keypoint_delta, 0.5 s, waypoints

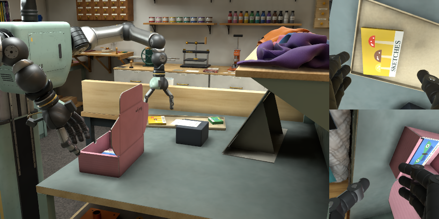R -256 358 933, 40 88 25, -5 -25 97, 47, tips 0 -33 145, 23 32 147, 0 32 146, -23 31 147. L -29 419 1599, -1 99 -13, 100 3 9, 110, tips 0 65 145, 23 -63 147, 0 -63 147, -23 -63 147. Base. Camera 1352, 0 26 96, 100 0 0

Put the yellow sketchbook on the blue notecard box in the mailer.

R500500499500499505501502496t500500500i500500500m500500500r500500500 L503561484495499499504500500t500498500i500501500m500501500r500502500 B500500500
